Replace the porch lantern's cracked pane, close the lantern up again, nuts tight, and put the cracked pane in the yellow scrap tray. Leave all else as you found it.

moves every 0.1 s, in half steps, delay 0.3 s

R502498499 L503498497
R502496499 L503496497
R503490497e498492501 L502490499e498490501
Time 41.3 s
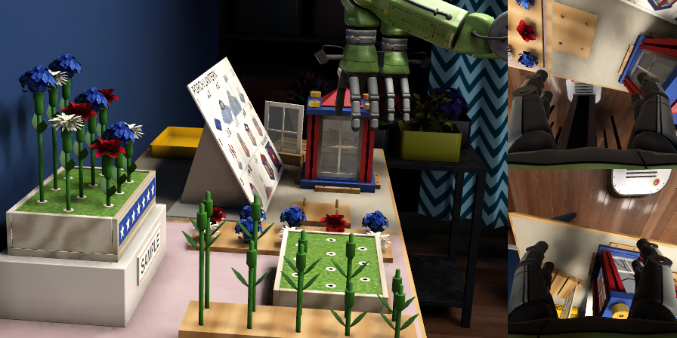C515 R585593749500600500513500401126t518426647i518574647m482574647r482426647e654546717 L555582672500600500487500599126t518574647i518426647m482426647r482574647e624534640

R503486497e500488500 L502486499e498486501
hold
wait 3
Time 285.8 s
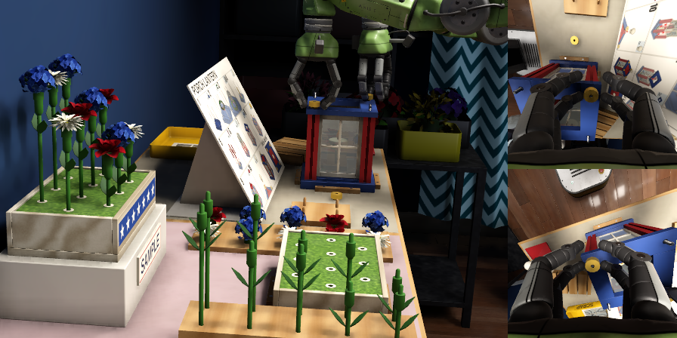C515 R574580736507600498464500407026t519478647i518521646m482522647r482478647e642539754 L536580705499600493400500504029t519523646i518477647m482478645r482522646e610527685

hold
R503478501r500501500 L502478499
R501460506498494501500 L506462494
R498464534501468502500m500499500 L522462470500502500500
R492478564504438502500 L537476442
R489490582504420502500 L548490421499502498500
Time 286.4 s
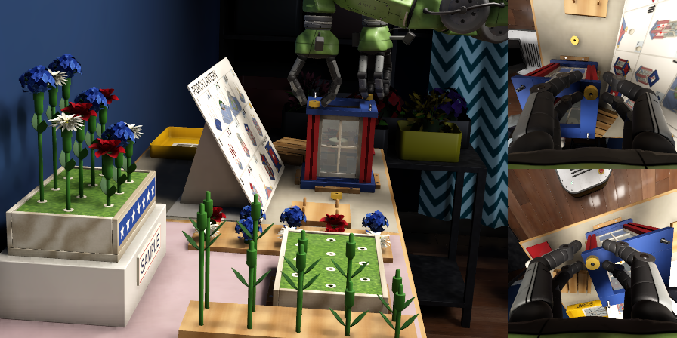C515 R573577736507600498465500406030t519477647i518523647m482524647r482477647e642538754 L536577705499600493400499504029t519523646i518477647m482477646r482524647e610526685

R488504587503412501500 L551508415499504498500
R489528577502410499500 L544538423
R491556562502412499500 L534568441499502498500
R494584536502424499500 L520590467499502498500
R498600515500438500500 L507600489
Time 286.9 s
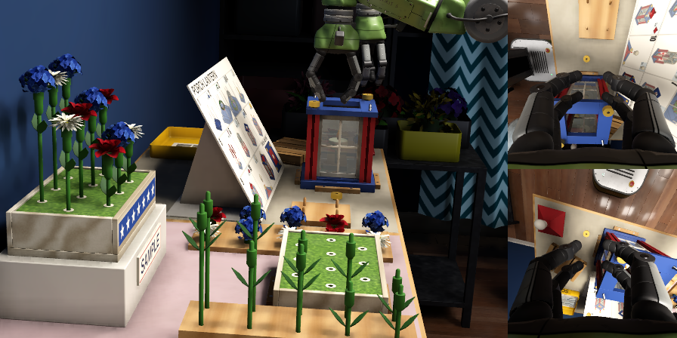C515 R571575755505600503528501404030t519477647i518523647m482523647r482477647e642531759 L546575688499600493400499506029t519523646i518477647m482477646r482524647e619529677

R500608504499454498500 L501604497
R502608499500470500500 L503602501500502500500
R503602498499484503500 L504596500
R505594497499494503500 L503586501
R503570498 L503564501
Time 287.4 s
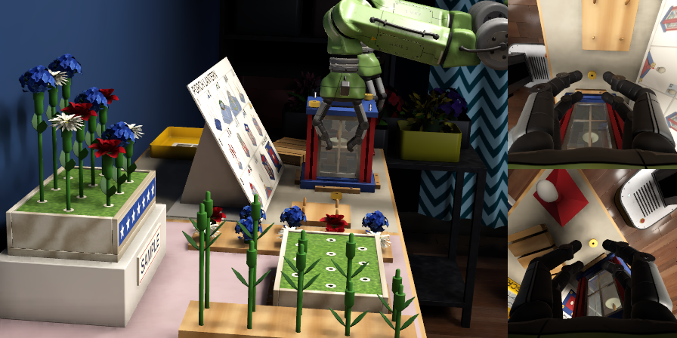C515 R569599762506600505576499435030t519477647i518523647m482523647r482477647e643539762 L549601682500600493400501508029t518523646i518477647m482477646r482524647e625542673

R502546496 L503540501
R501522497 L502518499
R503508498500500500500
hold
Re496464500
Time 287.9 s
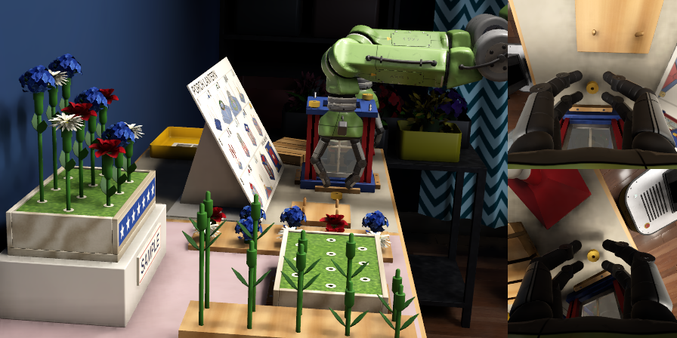C515 R569619762505600505579500439030t519477647i518523647m482523647r482477647e643547761 L549618682500600493400501509029t519523646i518477647m482477646r482524647e625548673

R503498501
L503500501
R503500501 L503502501
R503514501 L503516501
R506530501499500503500 L502530499
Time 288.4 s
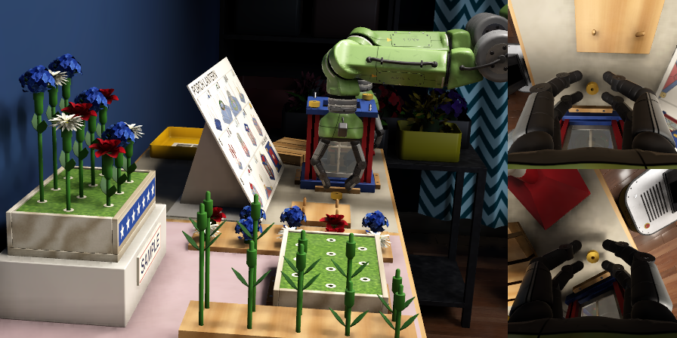C515 R569619762505600506580500439030t519477647i518523647m482523647r482477647e643546761 L549619682500600493400500508029t519523646i518477647m482477646r482524647e626548673

R506534501 L502534499501500502500
R503526501t500503500i500497500m500497500r500503500 L502526499t500498500i500503500m500502500r500497500
R502514499500500500500t500505500i500495500m500495500r500505500 L503516501t500496500i500505500m500505500r500495500
Rt500505500i500495500m500495500r500505500 Lt500496500i500505500r500495500
Rt500505500i500495500m500495500r500505500 Lt500496500i500505500m500505500r500495500
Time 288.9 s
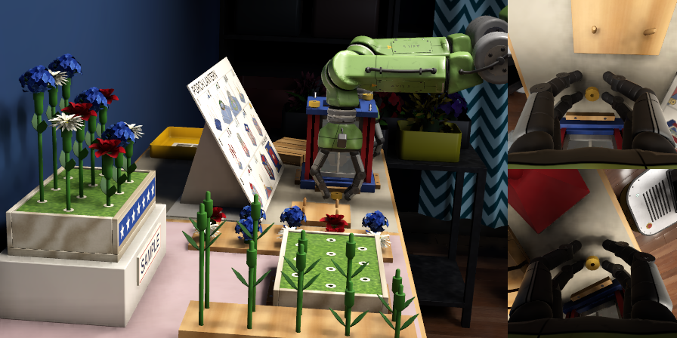C515 R570625762504600505580500439030t519477647i518523647m482523647r482477647e644548762 L549625682499600493400500508029t519523646i518477647m482477646r482523647e625549673

Rt500501499i500497499m500497499r500503499 Lt500496500i500504500m500505500r500495500
Rt500504498i500493497m500492497r500508497 Lt500498500i500504499m500504499r500496499
R503498501m500492497r500508497 L502498499t500497498i500507497m500508497r500492497
R503482501t500504499i500494498m500491497r500509497 L503482498
R500458500 L503458498t500495499i500507498m500510497r500490497
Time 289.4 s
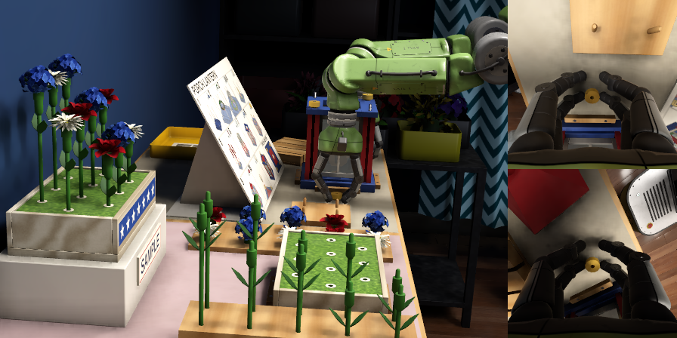C515 R570626762504600505580500439017t519483646i518516646m482519647r482481647e643548762 L549626682499600493400500508016t519516646i518484647m482481647r482519647e625549673

R502430499 L503428501i500504499
R504410500500498500500 L503406501500498500500
R503396501500492500500 L503392501500486500500
R503390501499480498500 L502390499500470500500t500504502i500493503m500503500r500497500
R500392500500452496500 L500406500499442503500
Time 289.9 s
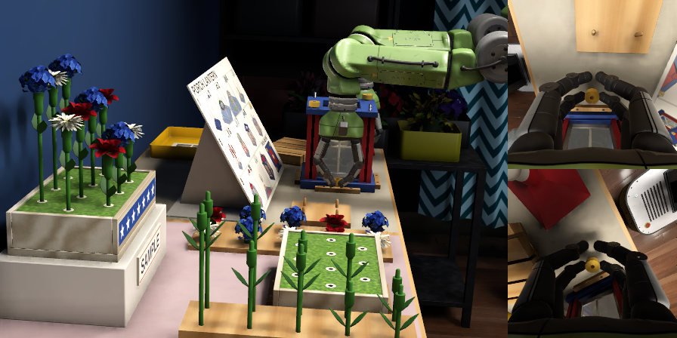C515 R570613762503600505580500440006t519488645i518510644m482518646r482482646e645545762 L549613682499600493400499508002t519511645i518492644m482482646r482518647e627547672

R499398498499426494500 L500424500500418504500m500504500r500496500
R499404498496412493500 L501436502500406504500m500505499r500495499
R498410497496408493500 L502440499501404506500m500506499r500494499
R484424489497406495500 L502444499501404506500i500499500r500493498
R466440476496406498500 L503446501501404506500m500507498
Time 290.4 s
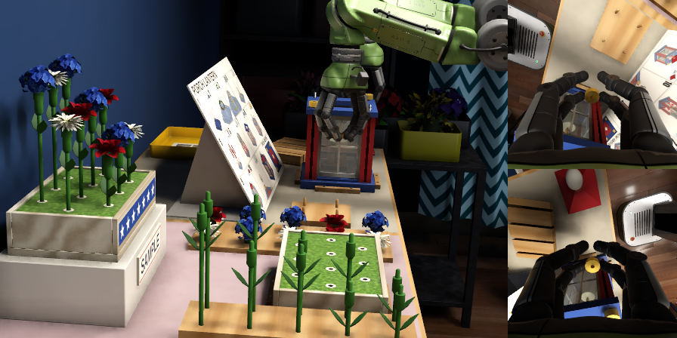C515 R570588762503600505597498477006t519488645i518510644m482518646r482482646e645535762 L549591682499600493408496460012t519515647i518486646m482482648r482518648e626542673

R441464461496410500500e474476495 L504448502500406504500m500508498r500492498e488474503
R420482450496414505500e429474480 L507454507500406504500r500492497
R410492442498418504500 L512464519503404505500m500509497
R408498442499422506500 L519474531506406506500r500491497
R413500443498426508500e428486474 L528486542507406503500m500510496r500491497
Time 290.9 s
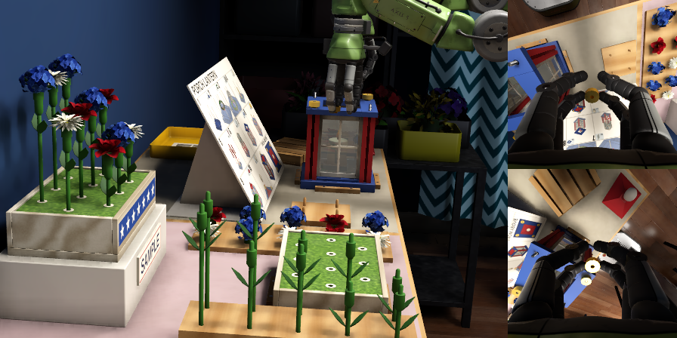C515 R560572756501600504581497559006t519488645i518510644m482518646r482482646e637522760 L550576683499600493475493403013t519515647i518485647m482482648r482518648e623538673

R425502450498434508500 L534494552508406502500r500490497
R455514469498456508500 L537496557508406502500m500510496r500490496
R482524485499480506500 L537496557508406502500m500511496r500489496
R498522497 L537498557509406499500
L537498557510408496500m500512496r500489496
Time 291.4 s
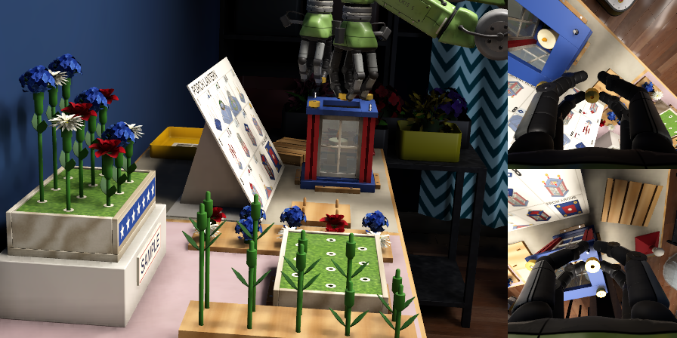C515 R536573741495600502525499597005t519488645i518509644m482518646r482482646e616515753 L556572695499600499566500425013t519515647i518485647m482483647r482518648e627537677

L534500554510412496500r500488496
L529504548508420498500m500513495r500488495
L522516531505446497500r500487495
L511526514503474498500
L505520504502490499500m500514495
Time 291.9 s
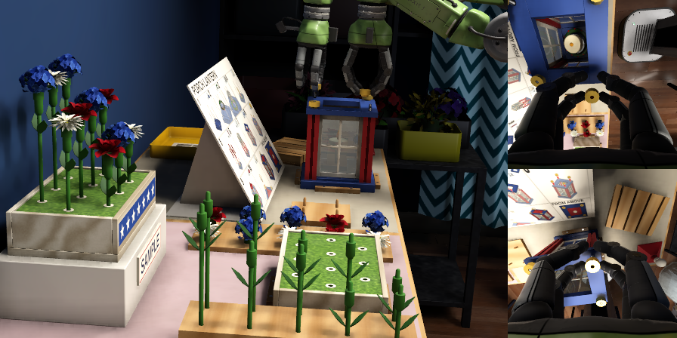C515 R535576741494600501523500597005t519488645i518509644m482518646r482482646e615516752 L565572708499600505600501491013t519515647i518485647m482483647r482517647e632539679

Lr500486495
Lm500515494
Lr500485495
Lr500485494
Lm500516494
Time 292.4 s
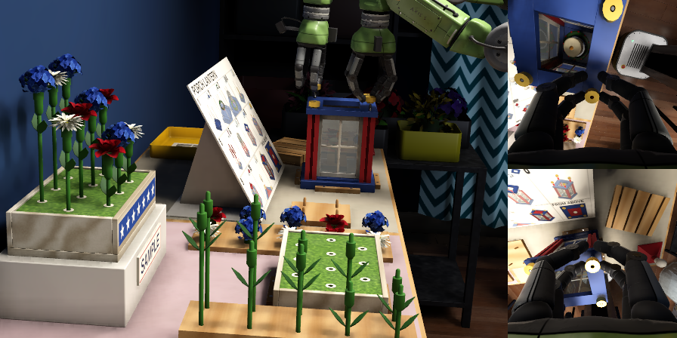C515 R535576741494600501523500597005t519488645i518509644m482518646r482482646e615516752 L567576711499600507599500510013t519515647i518485647m482483647r482517647e633544680

Lr500484494
hold
R503500501 L503498498m500517494r500483494
R504502502 L503500498
R504504502 L503504498m500517493r500483493e499500498
R503504501 L502506499m500518493r500482493e500498500
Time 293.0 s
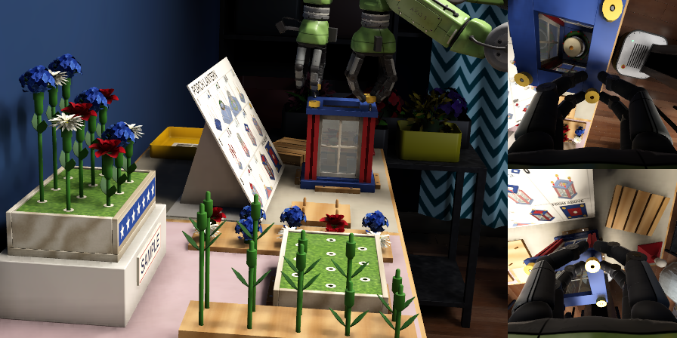C515 R535576741494600501523500597005t519488645i518509644m482518646r482482646e615516752 L567576711500600507599500510013t519515647i518485647m482483647r482517647e633544680

R503506498 L503506501e500498500
Le498500501
Lr500481493
R503498501 Lm500519492
Lr500480492
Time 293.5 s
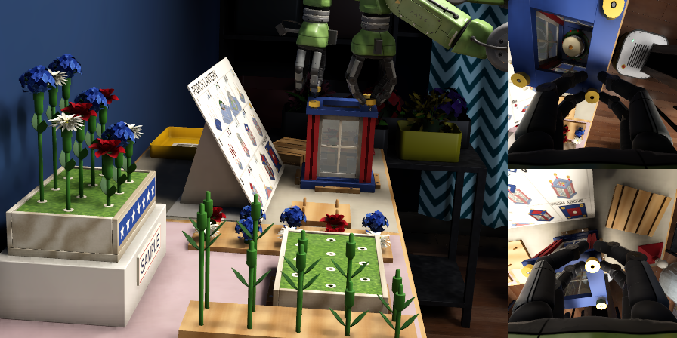C515 R535578741494600501523500597005t519488645i518509644m482518646r482482646e615517752 L567578711500600507599500510013t519515647i518485647m482483647r482517647e634544680

Lm500520492
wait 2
R506498501 Lr500479492
Lm500521491r500479491
hold
Lr500478491
Lm500522491
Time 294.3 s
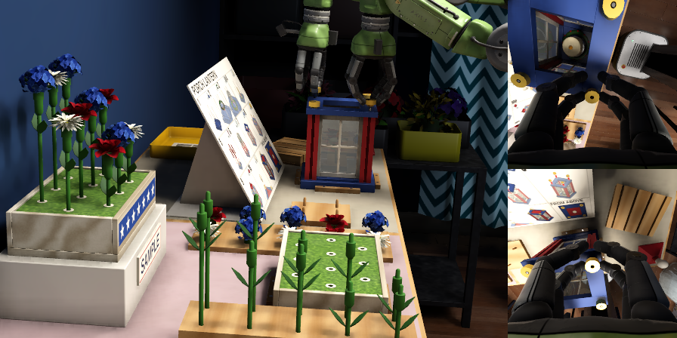C515 R535578741494600501523500597005t519488645i518509644m482518646r482482646e616517753 L567578711500600507599500510013t519515647i518485647m482483647r482517647e634544680

R503500501t500503499i500496499m500488496r500513496 L502500499
R503504501i500495498m500487495r500514495 L502504499r500477490
R503506501t500503498 L503506501m500523490
R503508501t500502499i500498499m500487495 L503506501
R505506504500524500500 L506504499500526500500
R508502509500570500500 L512502497500572500500m500524490r500476490
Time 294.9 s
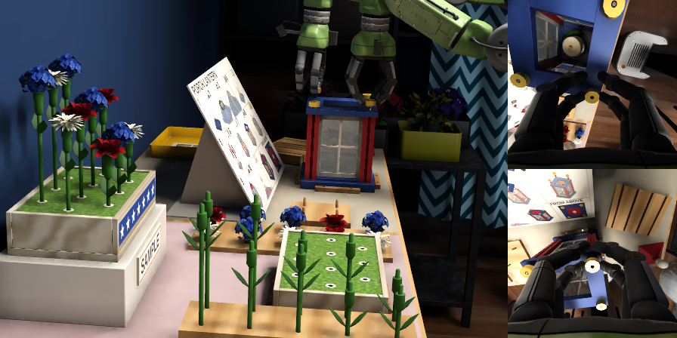C515 R535578741494600501523500597001t519490644i518507643m482517646r482483646e616517753 L567578711500600507599500510013t519515647i518485647m482483647r482517647e634544680

R513500513500604500500 L516500495500604500500
R516500511500614500500 L516500492500614500500m500524489r500475489
R518500510500616500500 L517500490500616500500
R519500507502616499500 L513500487500618500500
R520498502502616499500 L509500485500616500500
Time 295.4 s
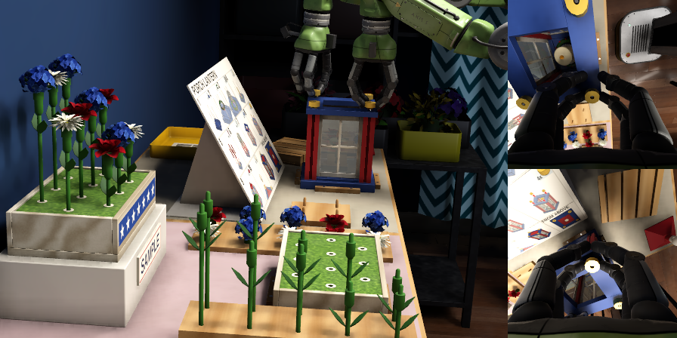C515 R536580743495600504563500578000t519491643i518506642m482517646r482482646e616520753 L569580711503600506594500466013t519515647i518485647m482484647r482517647e635542679

R521500499500616500500 L507500484500616500500m500525489r500474488
R518500496500614500500 L504500483498616501500
R517500494500614500500m500488496 L499500484498616501500
R515500491500616500500 L495500484500616500500r500474488
R513500487499616498500 L493498485499616498500m500526488r500473488
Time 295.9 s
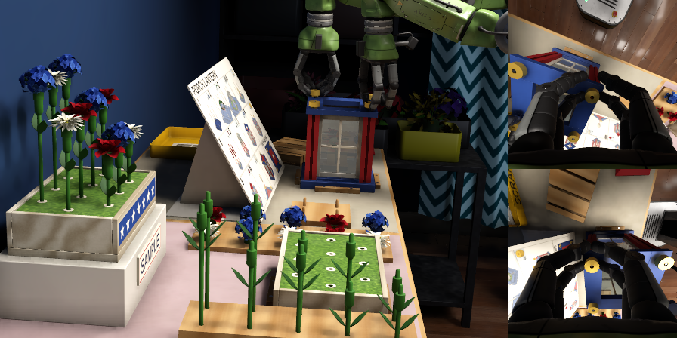C515 R540580744501600506598500481000t519491643i518506642m482516646r482482646e616524753 L571580708507600501514500401013t519515647i518485647m482484647r482517647e637535678

R510500487499616498500 L490500487498616501500r500473487
R508500486500616500500 L488500491498616501500
R504498483500616500500 L487498494500614500500r500473487
R499498484499614498500 L487500498500614500500m500527487
R496500486499614498500e491504501 L487500501500616500500e498504501
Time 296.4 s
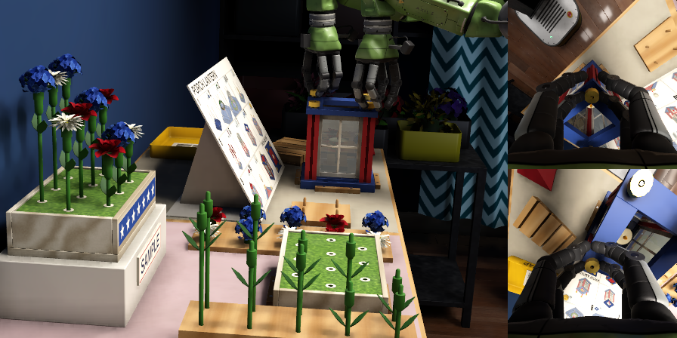C515 R544580741506600502530500405000t519491643i518506642m482517646r482482646e616528752 L570580703504600494419500441013t519515647i518485647m482483647r482516647e638529678

R494500487500616500500e497508499 L487498506498616501500m500528487e498506501
R494500490500616500500e497504499 L489498509501614502500r500472487e498508501
R490498492498616501500e498498501 L490500511501616502500e500502500
R488500496498616501500e499496503 L494500513500616500500e498504501
R487500498500616500500e498496501 L498498515498616501500m500529486r500472486e498502501
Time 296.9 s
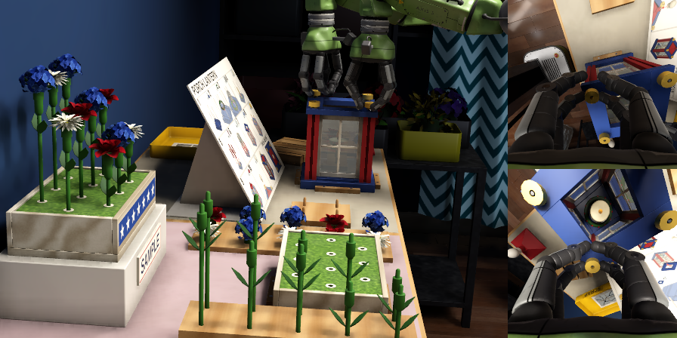C515 R542580736504600495423501436000t519491643i518506642m482517646r482483646e614531752 L565580703497600494415500553013t519515647i518485647m482483647r482516647e638528678

R491500501500590500500t500499500i500501500m500488496r500511496 L498498513500590500500t500506500i500495500m500523488r500477488
R497498502500544500500t500493502i500509502m500496498r500503498 L501500506500544500500t500511500i500489500m500517490r500483490
Rt500486503i500517504m500505500r500494500e496524500 L503498501501510502500m500515490r500485490
Rt500485503i500519504m500508500r500491500e496524500 Lm500513491r500487491
R504498500m500509501r500491501 Lm500512493r500488493
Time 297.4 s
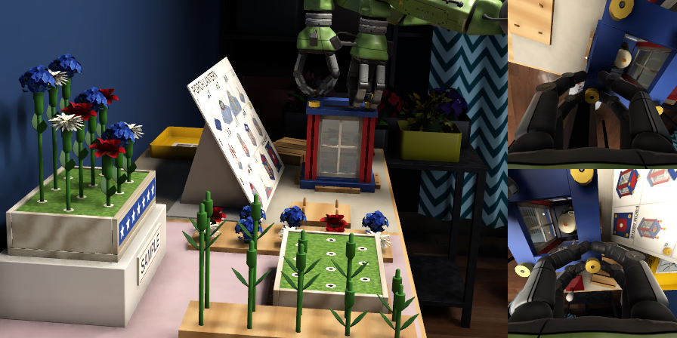C515 R538580735499600494403501524000t519490643i518506642m482518646r482483646e614531752 L563580707494600499492500600019t519518647i518483647m482483647r482517646e638527678

Rm500505501r500495501e496526500 Lm500510494r500490494
Rm500502500 Lm500509496r500491496
R504492500499494503500t500502500i500498500m500497500r500502500 Lm500508497r500492497
R504484500499484503500t500506498i500492498m500492498r500508498 Lm500506498r500494498
R510482501499456503500t500501500i500499500m500499500r500502500 Lm500505498r500495498
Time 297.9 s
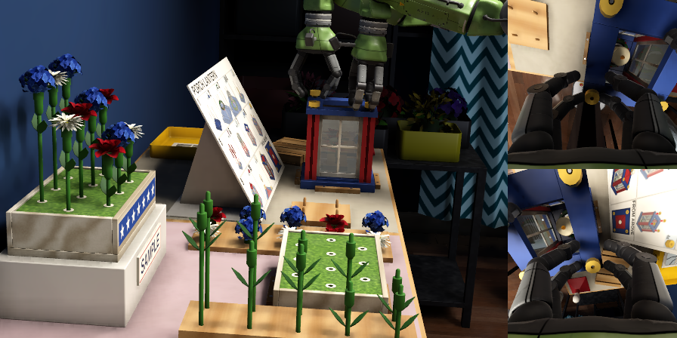C515 R538580735499600494403501526034t519475647i518525646m482526647r482474647e614531752 L563580707493600500493500600035t519526647i518474647m482483644r482517644e639528678

R514488501500418500500t500504499i500495499m500495499r500506499 Lm500503499r500497499
R518496503500392500500t500499501i500502501m500501501r500499501 L502492499500494500500t500498499i500502499m500499501r500501501
R518498506500382500500i500501501 L502484496499484498500t500494499i500508499m500502501r500498501
R518500510500382500500 L503482493499456498500t500491498i500512497m500507499r500493499
R515498512500382500500m500501500 L507492489500418500500t500491498i500513497m500509498r500491498
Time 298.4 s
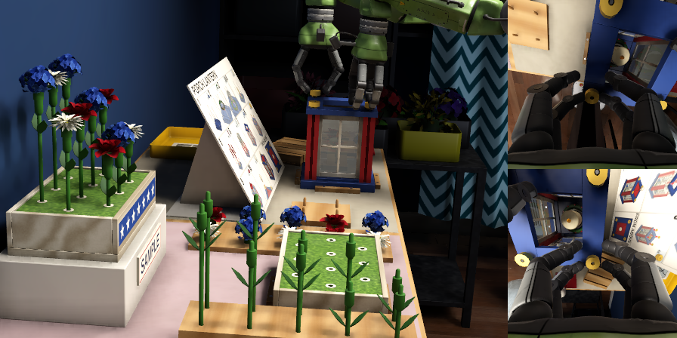C515 R540577735500600493400499492028t519478646i518522646m482522646r482478646e615530752 L563580707493600500493500600035t519526647i518474647m482482644r482518644e639528678

R511500514502382499500r500499500 L510498487500392500500t500503501i500497501m500494502r500507502
R507498515502382499500 L513500487500384500500m500491503
R505498516500382500500 L515500491500382500500m500490503r500513504
R501498516500382500500 L517500494500382500500i500496501m500496501r500506502
R498498515500382500500 L518498496500382500500r500501500
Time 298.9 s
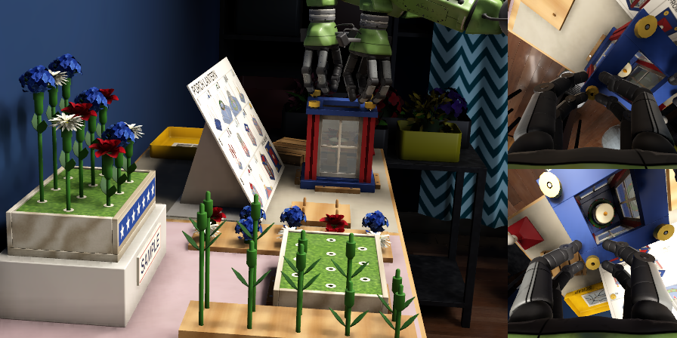C515 R543578738506600497462499408029t519478647i518523647m482523647r482478647e615525753 L564577704495600496441500581015t518517645i518485644m482485644r482513643e638529678

R495498515500382500500 L519498500500382500500
R491498512500382500500e497476499 L518500503500384500500
R489498509500382500500e497482499 L518500506500384500500
R489498505501382502500 L515500509500382500500
R488498503501382502500 L513500513502382499500
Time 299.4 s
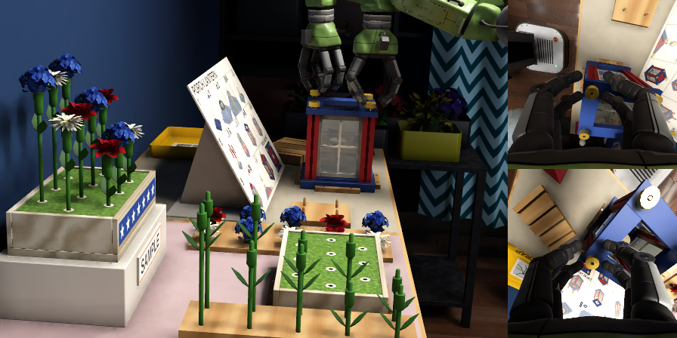C515 R543578743506600504565499424029t519477647i518523647m482523647r482477647e615519753 L568577703501600493401500484030t519523647i518477647m482477647r482523647e637533678

R486496499500382500500 L509498515502384499500
R487498494500384500500 L507498515500384500500
R488498491500384500500 L503498517500382500500
R491498489500382500500e497524499 L501500516502382499500e501478497
R494502490498394501500 L497498514502384499500
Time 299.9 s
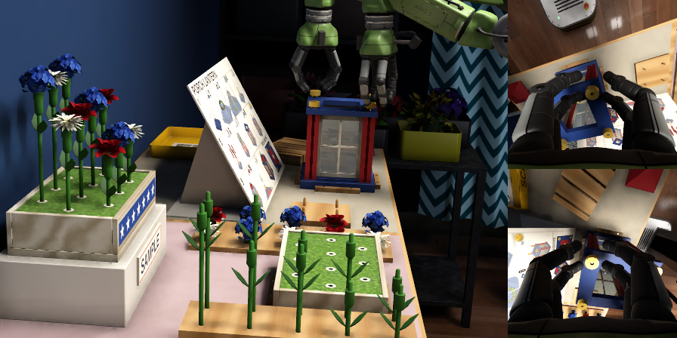C515 R538577744499600507594499535029t519477647i518523647m482523647r482477647e615514752 L571577706506600499480500402030t519523647i518477647m482477647r482523646e636538679

R499512491498414501500 L492498514501380502500
R500512493500442500500t500505500i500495500m500495500r500505500 L490498511500380500500
R502506496500474500500 L488498507500382500500
Rt500505500i500495500m500495500r500505500 L489504505500394500500
R503498501t500502500i500498500m500498500 L490510504501414502500
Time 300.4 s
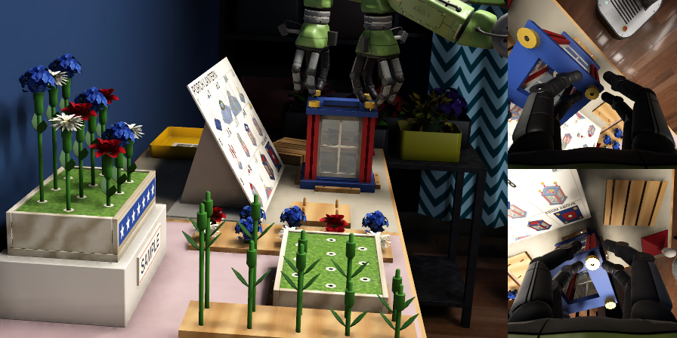C515 R535579741494600502528499596029t519478647i518523647m482523647r482477647e616517752 L570577710504600505578500438030t519523647i518477647m482477647r482523646e635540679

Rt500503499i500495498m500495498r500506498 L496510500501444502500t500495500i500505500m500505500r500495500
Rt500506497i500490496m500490496r500510496 L500504500500474500500
Rt500508497i500488495m500487495r500513495 L502500499t500495500i500505500m500505500
Lt500495500i500505500m500505500r500495500
Lt500497499i500504499m500504499r500496499
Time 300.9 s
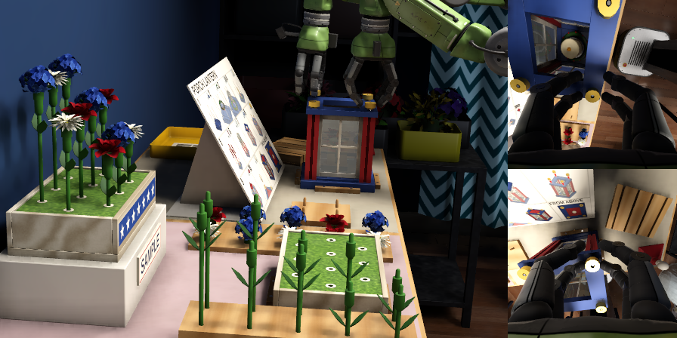C515 R535580741493600502522499598018t519483646i518517646m482519647r482482647e616518752 L567579711499600507600500508028t519522647i518478647m482478647r482522646e633546680

Ri500499500 Lt500495498i500508497m500509497r500492497
R505498504500524500500 L506500499500526500500t500493497i500511495m500513495r500487495
R508498509500570500500 L513500499500572500500
R510498513500604500500 L518498496500604500500i500505498m500512495
R515496512500614500500 L518498491500614500500t500499499m500512495
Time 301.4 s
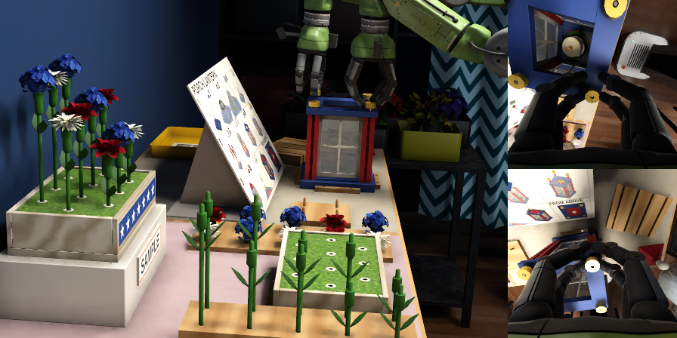C515 R535580741493600502522499598000t519491644i518506642m482517646r482483646e616518752 L567579711499600507599500511012t519515646i518486646m482482647r482518647e633547680

R517496508500616500500 L515498491500616500500
R518498506500616500500 L513498487500616500500
R518498503500616500500 L509498485500616500500
R519498500502616499500 L507498484500616500500
R518498496502616499500 L504498483500616500500
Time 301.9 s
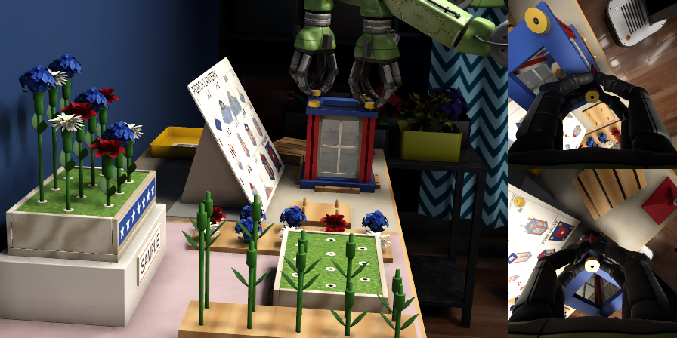C515 R538580744497600506589500545000t519491644i518506642m482517646r482482646e616521752 L570579710505600505571500430000t518509643i518494642m482483646r482518646e635541679

R517498494500616500500 L499498484500616500500
R515498491500614500500 L495498484500616500500
R514498489500614500500 L493498485498616501500
R510498487500616500500 L491498489499614503500
R507498484500616500500 L488498491501614502500
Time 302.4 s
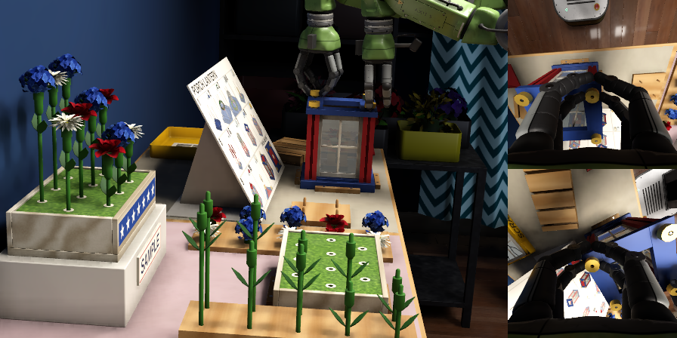C515 R542580743504600506582500442000t519491644i518506642m482517646r482482646e615525752 L571579706507600498471500404000t518509643i518494642m482483646r482518646e637534678

R504498483500614500500 L487498494500616500500e500476500
R501498486498616501500e496508500 L486498499500616500500e498484501
R498498485498616501500e498514501 L486498504500616500500e497494502
R494498487500616500500e497508499 L487498506500614500500e497504502
R491496489500616500500e496498500 L489496509501614502500e498504501
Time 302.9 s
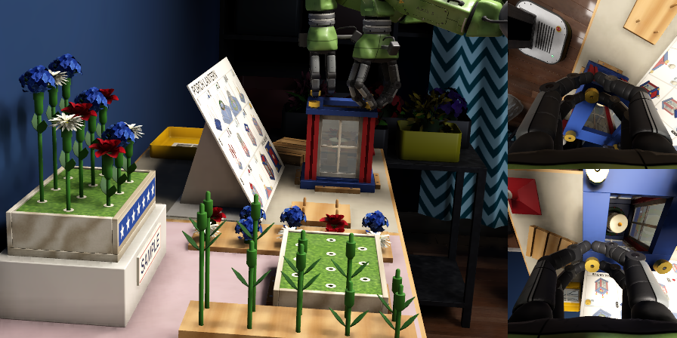C515 R543580739507600499478500403000t519491644i518506642m482517646r482482646e615530752 L567580702501600493400500491000t518509643i518494642m482483646r482517646e638527678

R490496492498614501500 L490498511501616502500
R490498495498614501500e498506501 L494498513501616502500e498502501
R487498498500616500500e498498501 L498498515500616500500e497506502
R491498501500592500500t500499500i500501500m500490496r500511496e497494499 L498498513498590501500t500501500i500499500m500511496r500490496e495508503
R497496499501544502500t500494501i500507502m500496498r500504498 L501498506500542500500t500506502i500492502m500505498r500496498e497506502
